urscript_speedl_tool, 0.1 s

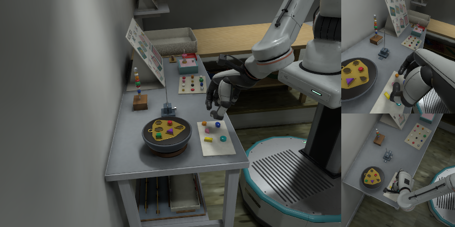R 103 451 690, -38 92 -10, -13 6 99, 15, tips 24 41 154, 24 93 156, 9 62 105, -14 57 94, -30 55 85. Base. Camera 540, -4 54 84, 100 7 0

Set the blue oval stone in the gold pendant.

speedl(in_tool([-0.172, 0.082, 0.016, -0.03, 0.00, -0.07]), a=5)
rq_move(226)
set_thumb([0.000, 0.000, 0.000])
set_index([0.000, 0.000, 0.000])
set_middle([0.000, 0.000, 0.000])
set_ring([0.000, 0.000, 0.000])
set_little([0.000, 0.000, 0.000])
set_base([0.000, 0.000, 0.00])
